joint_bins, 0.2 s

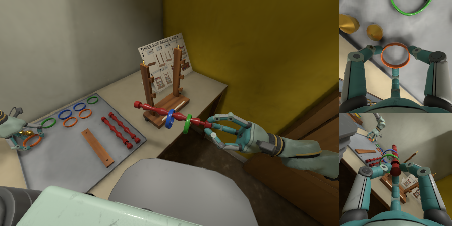R joints 71 68 -92 139 25 15 111, 342 -59 248, 16 99 4, 95 -16 26, 20, tips 0 -18 146, 15 9 146, -16 9 146. L joints 95 98 -109 72 -113 90 -87, 249 730 28, 0 0 -100, 83 -55 0, 63, tips 0 39 146, 34 -20 146, -34 -20 146. Torso joints 299. Base. Head 12 48. Camera 100 18 552, 65 14 -75, 21 -98 0

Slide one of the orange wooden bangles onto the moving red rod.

128 128 128 128 128 128 128 8 128 128 128 128 128 128 128 128 128 126 127 150 131 115 162 119 87 128 128 128 128 128 128 128 128 128 128 128 128 128 128 128
